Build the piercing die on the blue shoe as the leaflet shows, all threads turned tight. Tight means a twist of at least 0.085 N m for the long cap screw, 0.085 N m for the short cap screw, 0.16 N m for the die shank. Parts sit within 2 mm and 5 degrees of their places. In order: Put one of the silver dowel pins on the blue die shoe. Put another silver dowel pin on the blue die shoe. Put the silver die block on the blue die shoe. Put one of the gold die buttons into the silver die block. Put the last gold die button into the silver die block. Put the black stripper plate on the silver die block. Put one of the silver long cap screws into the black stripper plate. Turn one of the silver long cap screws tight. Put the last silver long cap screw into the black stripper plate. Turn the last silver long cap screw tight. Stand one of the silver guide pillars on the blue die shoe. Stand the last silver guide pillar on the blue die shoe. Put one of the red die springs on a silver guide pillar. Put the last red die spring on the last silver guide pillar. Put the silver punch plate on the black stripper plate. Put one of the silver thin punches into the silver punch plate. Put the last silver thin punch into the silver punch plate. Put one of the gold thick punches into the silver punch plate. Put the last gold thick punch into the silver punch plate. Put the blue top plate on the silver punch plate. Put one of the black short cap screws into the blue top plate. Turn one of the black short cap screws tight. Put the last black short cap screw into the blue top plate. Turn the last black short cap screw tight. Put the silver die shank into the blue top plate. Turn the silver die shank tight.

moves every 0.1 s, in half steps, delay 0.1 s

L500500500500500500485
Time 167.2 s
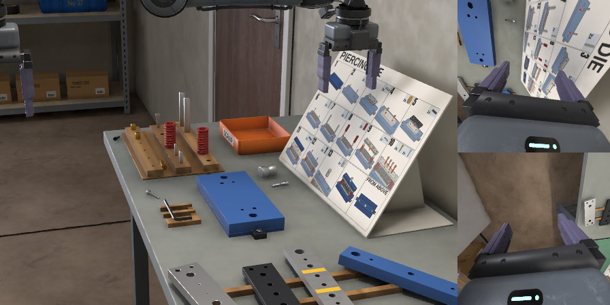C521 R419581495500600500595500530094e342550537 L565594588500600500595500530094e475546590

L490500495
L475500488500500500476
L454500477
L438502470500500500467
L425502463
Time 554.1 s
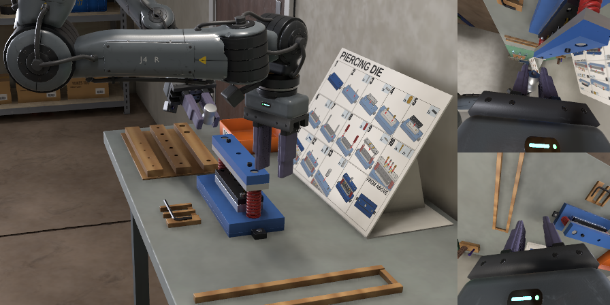C521 R523608515500600500427500568038e440556494 L495609576544541420588501548024e419531668

R440490579 L456488464456458464500
R435488589 L462500470467464470500
R431488596500500500500 L474516480480476481500
R432488598 L485532489489488488500
R435488598 L496532498
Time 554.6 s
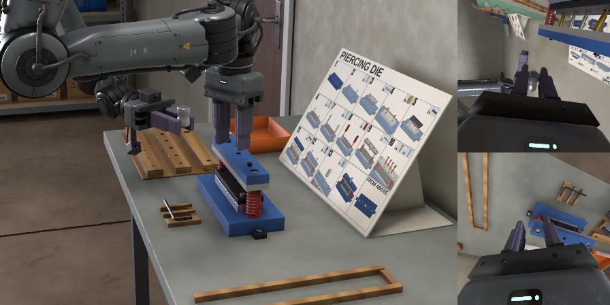C521 R506605538500600499427501568038e437555485 L485609569573502431569500573024e399542650

R434488596 L499524499500498500500
R435488592e523506522 L499514499
R441490584e520506531 L499504499500500500500
R452492569 L500500500
R464492552
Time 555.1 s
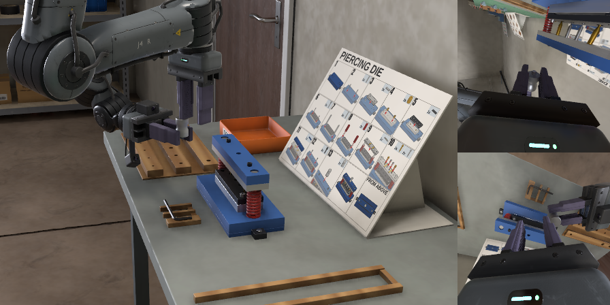C521 R488602564500600499427501568038e445557488 L485613569574500432568500574024e400545645

R474494537
R482496525
R492498512
hold
hold
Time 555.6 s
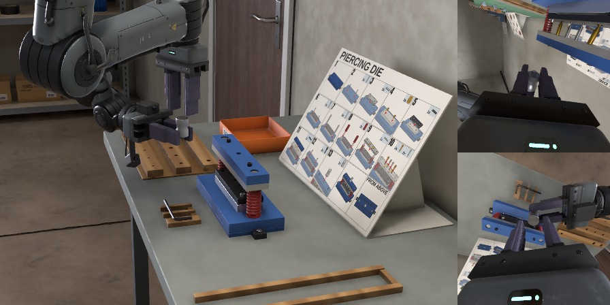C521 R484601570500600500427500568038e447558491 L485613569574500432568500574024e400545645

hold
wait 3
R500510500
R499520499
R499524496
R500524497
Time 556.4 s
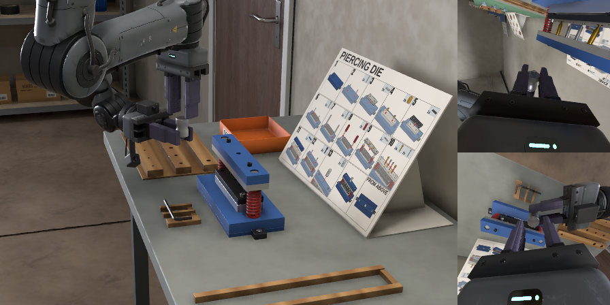C521 R483604570500600500427500568038e448558490 L485613569574500432568500574024e400545645

R500518500
R500512500
R500506500
hold
hold
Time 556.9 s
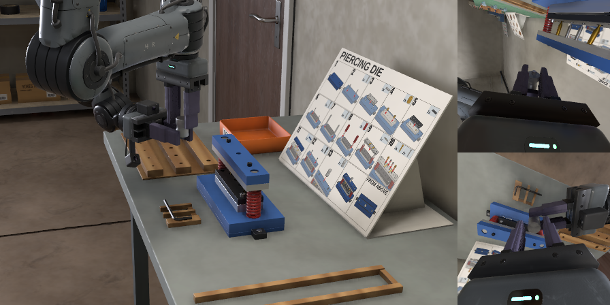C521 R483608569500600500427500568038e450558488 L485613568574500432568500574024e400545645

R500500500500500500462
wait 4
R500500500
hold
hold
L500500500500500500514
hold
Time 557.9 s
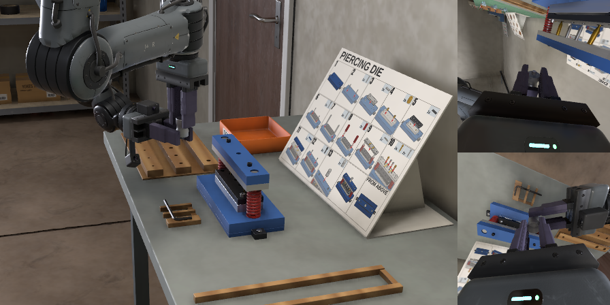C521 R483608570500600500427500568024e450558488 L485613568573500432568500573024e400545645

hold
hold
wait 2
L497500503
L493500507
L485500514
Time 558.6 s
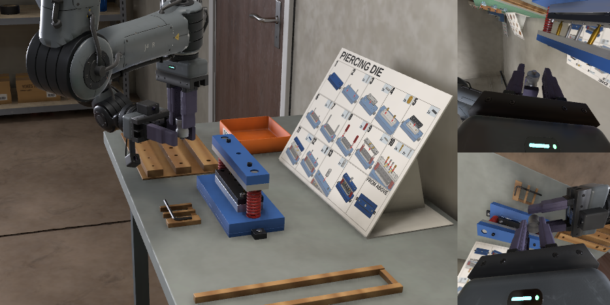C521 R483608569500600500427500568024e450558488 L485613569573500432568500573038e400545645

L479500519
L476500524
L471500527e491486517
R503500500500490500500 L479502536505494506500
R508500500500474500500 L499504552516482521500
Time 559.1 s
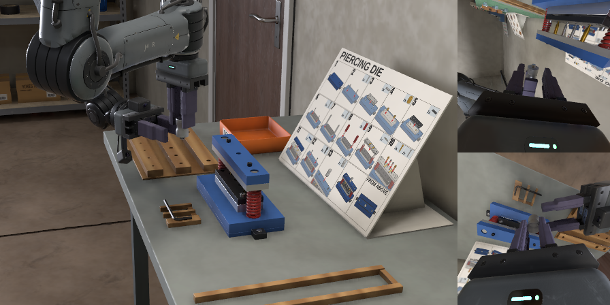C521 R483608570500600500427500568024e450558488 L479613574574500432568500574038e397542648

R510500502500472500500 L509504549519480523500
R504498502500486500500e509502492 L505502526511488512500
R501498499e516502479
Re519502477
Re521500481
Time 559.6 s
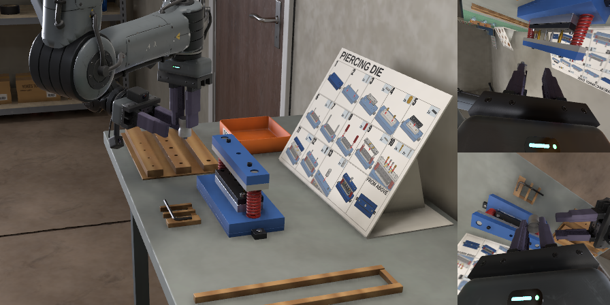C521 R485608570500600500417500556024e452558488 L479614583580516442559500581038e391537653

Re521500484
Re520500487
Re520500490
Re523500493
Re524500494
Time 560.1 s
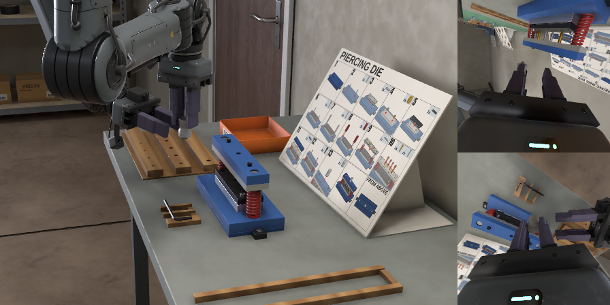C521 R485608570500600500417500556024e457558484 L479614583580516442559500581038e391537653

Re524500497
R506500500500482500500 L505502520507492510503
R517500501500450500500 L513506559520476533500
R524500502500422500500 L517508590528462551500
R531500504500402500500 L515508603527458559500
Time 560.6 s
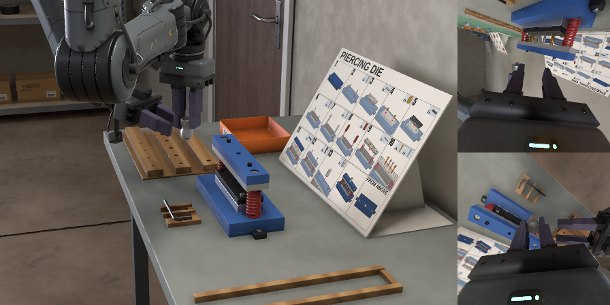C521 R486608569500600500409500540024e460558483 L481615588582529450552501585041e389533656

R534500501500394500500 L514508604524456562500
R535500500500392500500 L512508602520456566500
R533500500500400500500 L507506594511458563500
R528500501500412500500 L506504581506464554500
R524500502500422500500e502500514 L504504570505470550500e555490536
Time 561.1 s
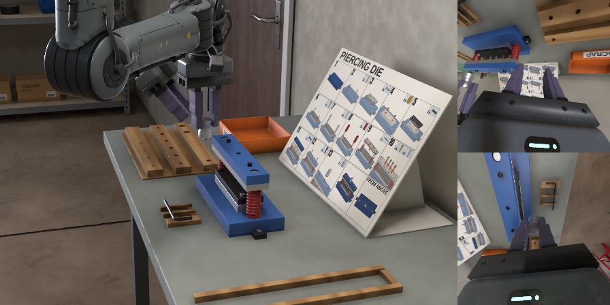C521 R495608570500600500414500448024e456558489 L484617616561579490514501599041e389524665

R523500501500426500500 L504502564502472547500e569492537
R525498501501428499500 L504500561498472542500e574500527
R523500501500428500500 L500500557497474541500e577510516
R525500501500420500500 L500500554495476539500e576520503
R531500501500406500500 L501498551494476538500e572524493
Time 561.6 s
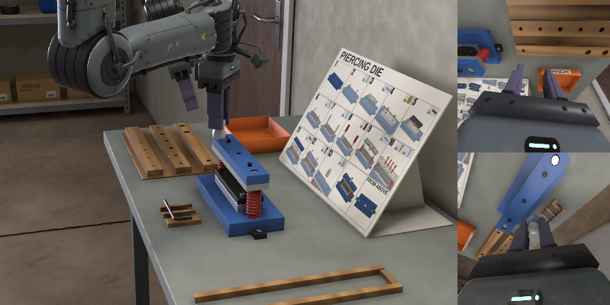C521 R501609570500600500470500405024e456558494 L485617633525597503486500599041e406523673

R532500503500400500500 L500500541493478534500
R531500501500404500500 L499500528493484525500
R524504500500420500500 L497500514495492515500
R517510501500442500500 L498500504
R511516500500464500500
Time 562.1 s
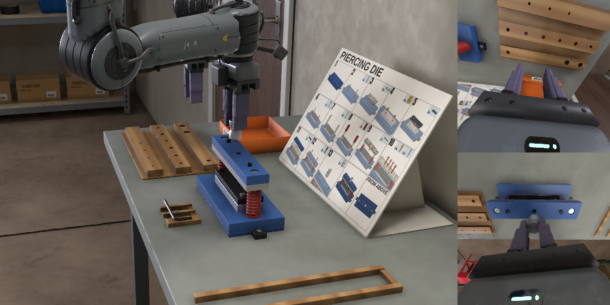C521 R510609571500600500553500415024e459557501 L485616643501600501471500596041e419527671

R506520500500484500500
R501518499
hold
hold
hold
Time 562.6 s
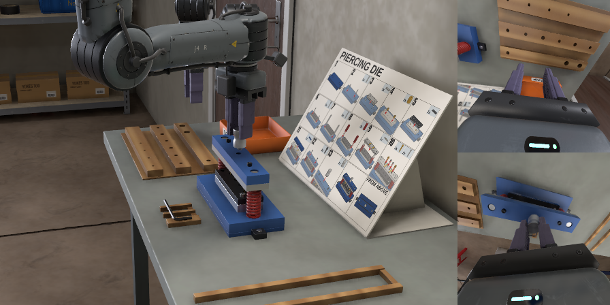C521 R511613570500600500566499425024e463557501 L485616643500600500471500596041e420527671

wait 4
R500504503
R500510503
R500510500
R501506499
R500504500
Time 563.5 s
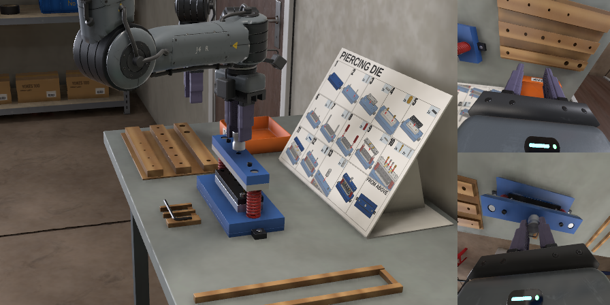C521 R511615571500600500566500425024e464557500 L485616643500600500471500596041e420527671

R501504501
hold
hold
R500500500500546500500
R500500500500594500500
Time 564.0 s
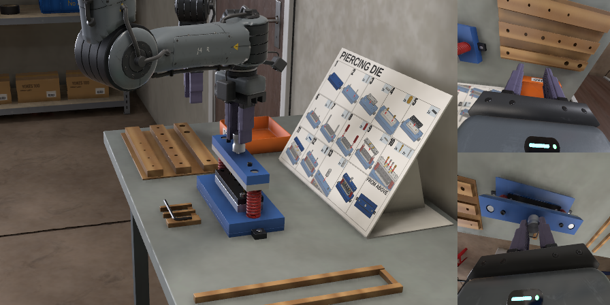C521 R511616571500600500566500425024e465557500 L485616643500600500471500596041e420527671

R500500500500610500500
R500500500500610500500
R500500500500610500500
R500500500500610500500
R500500500500612500500
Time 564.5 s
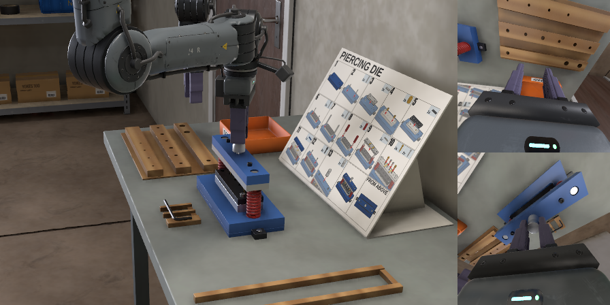C521 R511616571500600500475500403024e463558496 L485616643500600500471500596041e420527671

R500500500500612500500
R500500500500610500500
R500500500500610500500
R500500500500610500500
R500500500500610500500
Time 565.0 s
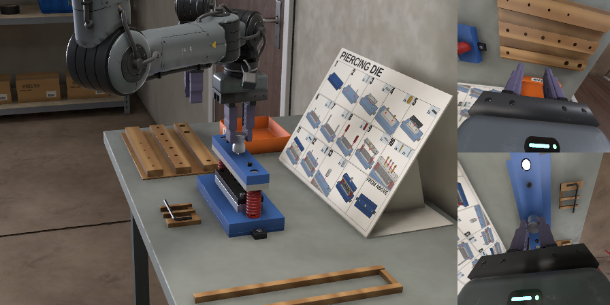C521 R511616571500600500403500475024e463558494 L485616643500600500471500596041e420527671

R500500500500610500500
R499500501500612500500
R499500501500612500500
R499500501500610500500e516498515
R499500501500610500500
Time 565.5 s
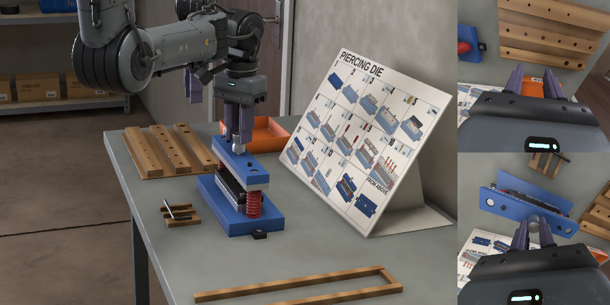C521 R511616571500600500431500572024e465558495 L485616643500600500471500596041e420527671

R499500501500610500500
R499500501500610500500
R499500501500610500500
R499500501499612501500
R499500501499610501500e509496519
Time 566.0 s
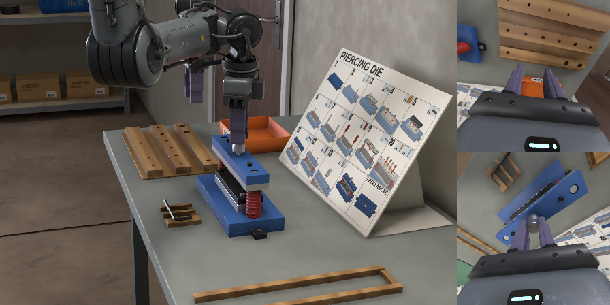C521 R511616571501600500529500596024e468557500 L485616643500600500471500596041e420527671

R499500501500610500500e501498507
R499500501500612500500e501500501
R499500501500612500500e501502499
R499500501500610500500e500500500
R499500501500610500500e499500501
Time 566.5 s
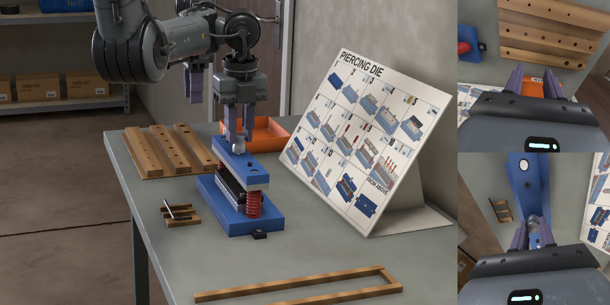C521 R511616571500600500598500522024e470557502 L485616642500600500471500596041e420527671

R499500501500612500500e500500503
R499500501500612500500e500502503
R499500501501602501510e500502503
R499500501500564500500
hold
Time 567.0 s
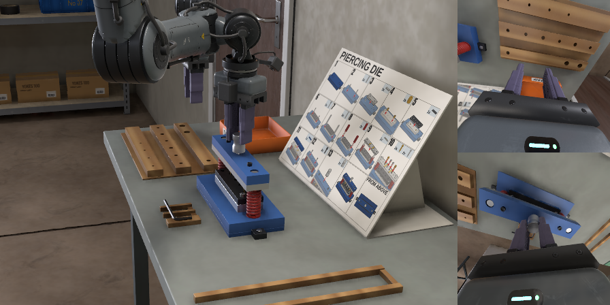C521 R511616571500600500565500424024e470557503 L485616642500600500471500596041e420528671

hold
R500502500501492501500
R500500500501452501500
R500498500500410500500
R501498499499392499500
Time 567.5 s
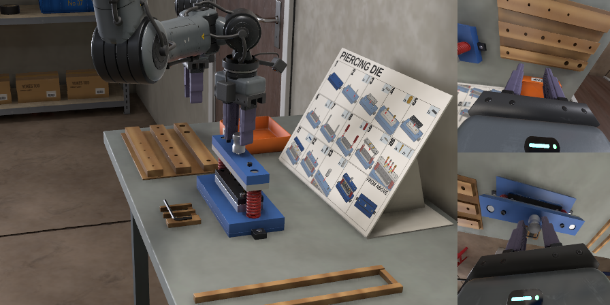C521 R511616571500600500579500438034e469557501 L485616643500600500471500596041e420527671

R501498499500388500500
R500500500501388501500
R500500500501388501500
R500500500500388500500
R500498500501388499500
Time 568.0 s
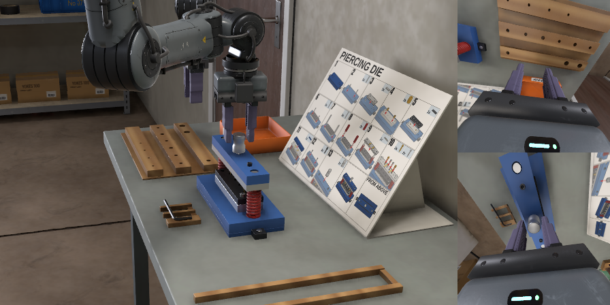C521 R511616571500600499596501529034e467558497 L485616643500600500471500596041e420527671

R500500500503390500500
R500500500501390501500
R500500500500388500500
R500498500500388500500
R500500500500390500500
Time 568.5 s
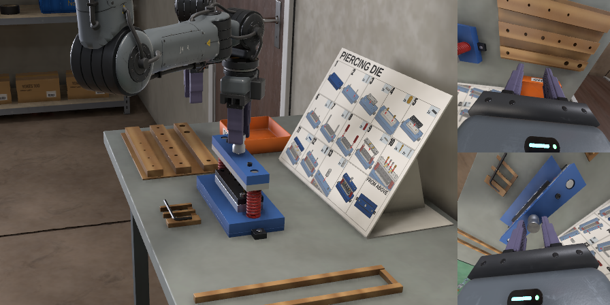C521 R511616571500600500520500598034e464558494 L485616643500600500471500596041e420527671

R500500500500388500500
R500500500500388500500
R500498500500390500500
R500500500500390500500
R500500500500388500500
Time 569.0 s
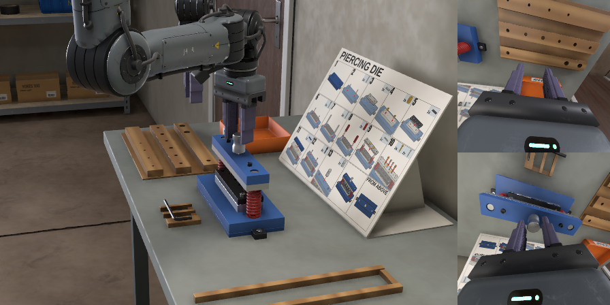C521 R511616571501600500424500565034e463558494 L485616643500600500471500596041e420527671

R500500500499388501500
R500500500499388501500e507496526
R501500501500388500500
R501500501500388500500
R500500500499390501500
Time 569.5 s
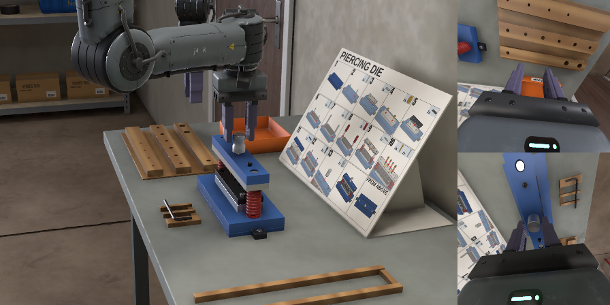C521 R511616571501600500406501465034e464558499 L485616643500600500471500596041e420527671

R499500501499390501500
R500500500501388501500
R500500500501388501500e504498510
R500500500500388500500e499500501
R499502499500388500500e499500499
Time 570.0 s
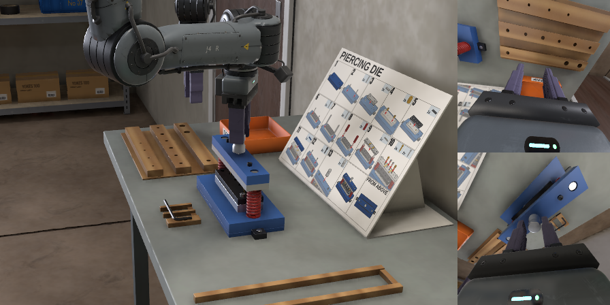C521 R511616571500600501486501401034e467557504 L485616643500600500471500596041e420527671

R500500500500388500500e500500500
R500500500500388500500e499500499
R500500500500388500500e500500500
R499502499500396500467e503500500
R500500500500436500500
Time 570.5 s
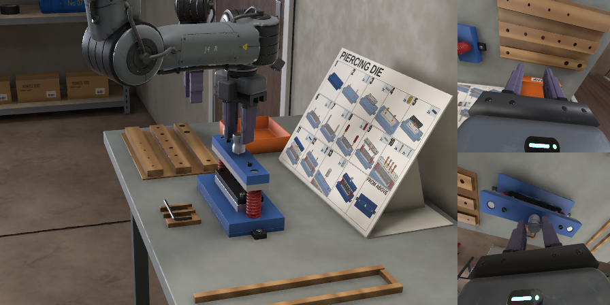C521 R511616571500600500585500448034e467556504 L485616643500600500471500596041e420527671

R500500500500478500500
hold
hold
hold
hold
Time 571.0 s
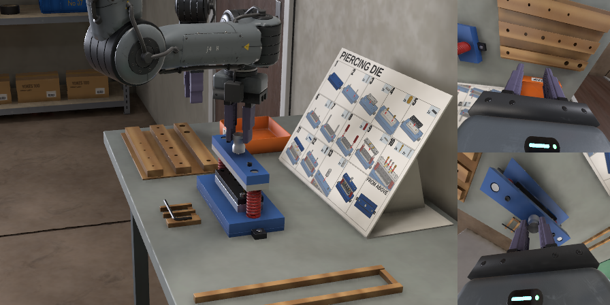C521 R511616571500600500594500465024e467556504 L485616643500600500471500596041e420527671

hold
R500500500500548500500
R500500500500594500500
R499500499499610499500
R500500500500614500500
R499500501499614499500
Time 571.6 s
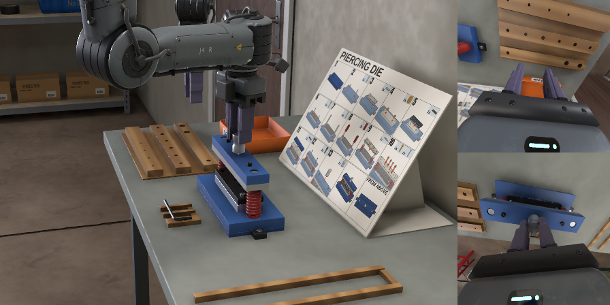C521 R511616571499600500552500414024e465557501 L485616643500600500471500596041e420527671

R499500501499614499500
R499500501500614500500
R499500501500612500500
R499500501500612500500
R499500501500614500500
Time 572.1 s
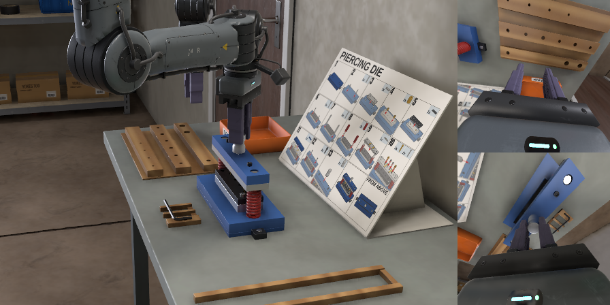C521 R511616571500600500441500419024e462558495 L485616642500600500471500596041e420527671

R499500501500614500500
R499500501500614500500
R499500501500612500500
R500500503500612500500
R500500503500614500500
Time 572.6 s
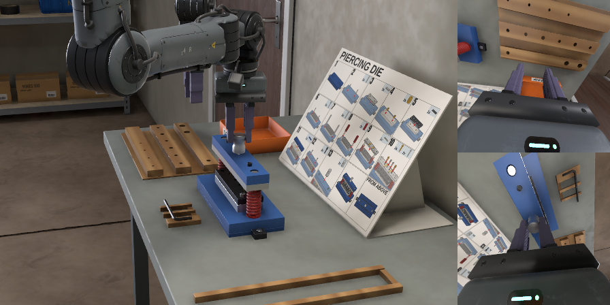C521 R511616571500600500401500513024e463558494 L485616642500600500471500596041e420527671

R500500503500614500500
R500500503500612500500
R500500503500612500500
R500500503500614500500
R500500503500614500500e515498519
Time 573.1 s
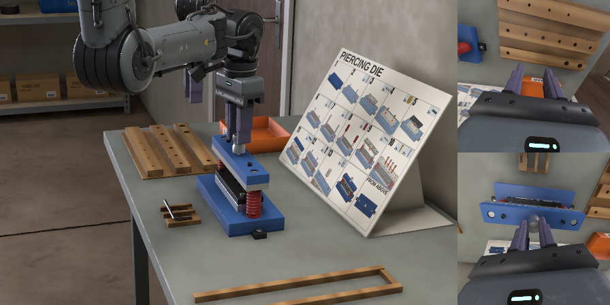C521 R511616571500600500463500593024e465558495 L485616643500600500471500596041e420527671

R501500501500614500500
R501500501500612500500
R501500501500612500500
R501500501500614500500
R500500500500614500500
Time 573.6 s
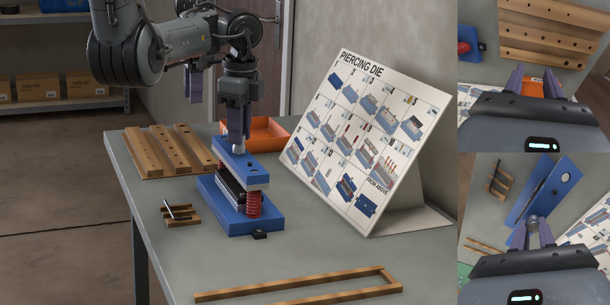C521 R511616571500600500564500577024e469557501 L485616643500600500471500596041e420527671

R500500500500612500500e504498510
R500500500500612500500e499500501
R500500500500612500500e499500499
R500500500500614500500e500500500
R500500500500614500500e500500500
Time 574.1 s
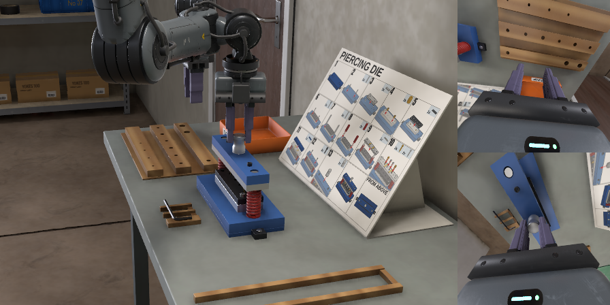C521 R511616571500600500600500492024e469557502 L485616643500600500471500596041e420527671

R500500500500612500500e501500501
R499500501500604500510e503498503
R499500501500566500500
hold
hold
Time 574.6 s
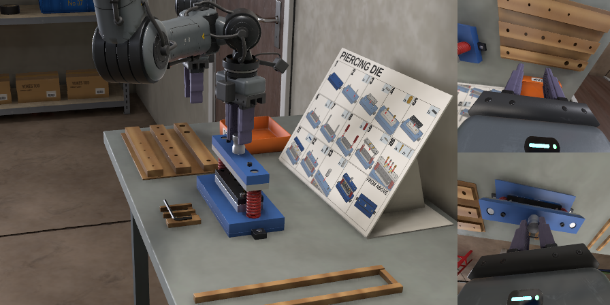C521 R511616571500600500561500421034e470557503 L485616643500600500471500596041e420527671

R500500500500492500500
R501500499500452500500
R501500499500410500500
R500498497500392500500
R499498499500388500500
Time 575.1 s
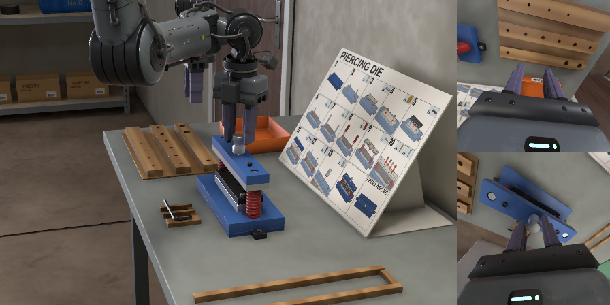C521 R511616571500600500590500456034e469557501 L485616643500600500471500596041e420527671

R500500500500388500500
R500500500500388500500
R500500500501388501500
R500500500501390501500
R500500500501390499500
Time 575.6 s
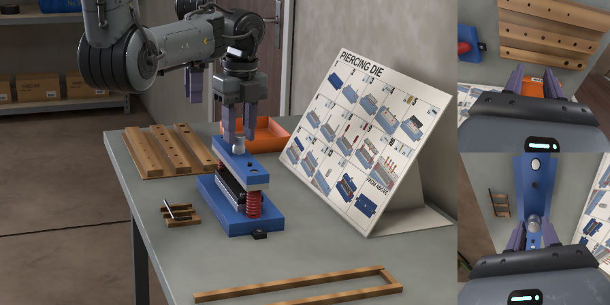C521 R511616571500600499581501558034e466558496 L485616643500600500471500596041e420527671

R500500500501388499500
R500500500500388500500
R500500500499390501500
R500500500499390501500
R500500500501388501500
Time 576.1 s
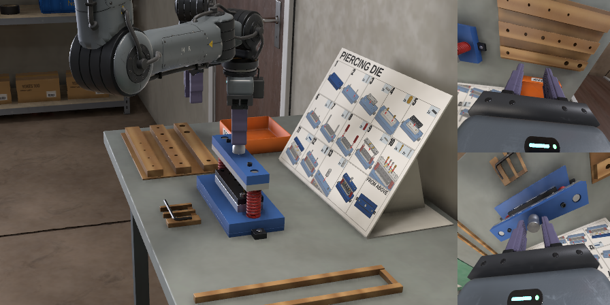C521 R511616571501600499489501599034e464558494 L485616643500600500471500596041e420527671

R500500500501388501500
R500500500500388500500
R501500501500388500500
R501500501500390500500
R500500500500390500500
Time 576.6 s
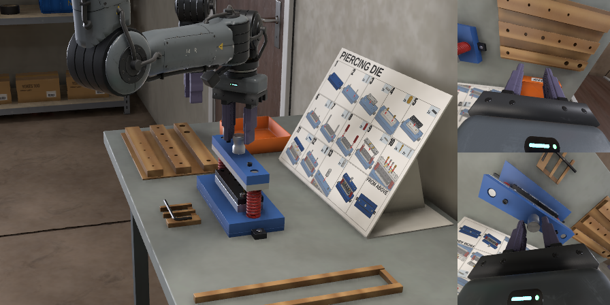C521 R511616571500600500407500538034e463558495 L485616643500600500471500596041e420527671

R499500499500388500500
R500500500500388500500
R500500500499388501500e512494527
R500500500499388501500
R501498501500390500500
